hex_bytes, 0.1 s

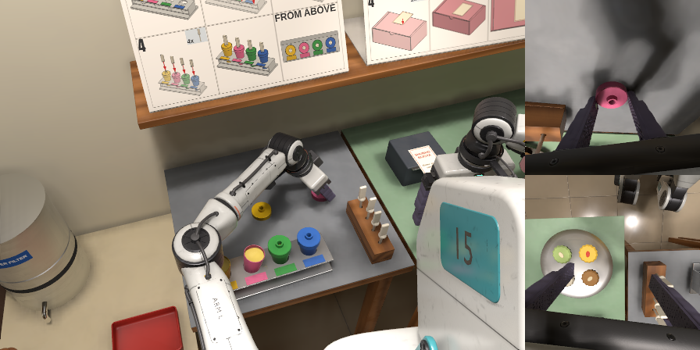R 355 762 543, 0 100 0, -100 0 -9, 128. L 117 914 744, 38 88 27, -58 0 82, 51. Base. Camera 932, -3 75 66, 100 5 0

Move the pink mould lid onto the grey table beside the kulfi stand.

8008008008008008000007F27F67B1800800800ADA800800800
